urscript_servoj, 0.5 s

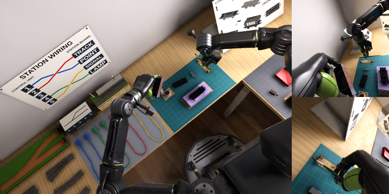R joints 78 28 -90 81 -108 99 -40, 514 -162 833, -9 33 -94, 2 -94 -33, 2, tips 15 38 125, 24 56 125, 6 55 126, -10 43 56, -22 42 51. L joints 61 58 -54 108 101 -49 -11, 483 135 1002, 2 -41 -91, -60 72 -34, 58, tips 15 4 125, 15 -93 127, 7 -45 63, -10 -43 56, -22 -42 51. Torso joints 397. Base. Camera 151 237 1825, 36 -4 -93, -51 -84 -16
servoj([1.3542, 0.4874, -1.5628, 1.4099, -1.8851, 1.7338, -0.7059]) # right
rq_move(250) # right
set_thumb([0.015, 0.038, 0.125]) # right
set_index([0.024, 0.056, 0.125]) # right
set_middle([0.006, 0.055, 0.126]) # right
set_ring([-0.010, 0.043, 0.056]) # right
set_little([-0.022, 0.042, 0.051]) # right
servoj([1.0569, 1.0130, -0.9464, 1.8783, 1.7624, -0.8632, -0.1870]) # left
rq_move(102) # left
set_thumb([0.015, 0.004, 0.125]) # left
set_index([0.015, -0.093, 0.127]) # left
set_middle([0.007, -0.045, 0.063]) # left
set_ring([-0.010, -0.043, 0.056]) # left
set_little([-0.022, -0.042, 0.051]) # left
set_torso([0.397])
set_base([0.000, 0.000, 0.0000])

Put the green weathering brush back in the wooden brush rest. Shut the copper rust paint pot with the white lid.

servoj([1.3753, 0.3198, -1.7257, 1.2719, -2.0667, 1.8218, -0.6604]) # right
rq_move(255) # right
set_thumb([0.016, 0.049, 0.121]) # right
set_index([0.023, 0.052, 0.124]) # right
set_middle([0.006, 0.049, 0.123]) # right
set_ring([-0.010, 0.043, 0.055]) # right
servoj([1.0566, 1.0135, -0.9462, 1.8792, 1.7626, -0.8625, -0.1870]) # left
rq_move(141) # left
set_thumb([0.016, -0.006, 0.126]) # left
set_index([0.015, -0.084, 0.128]) # left
set_ring([-0.011, -0.042, 0.056]) # left
set_base([0.000, 0.000, -0.0003])
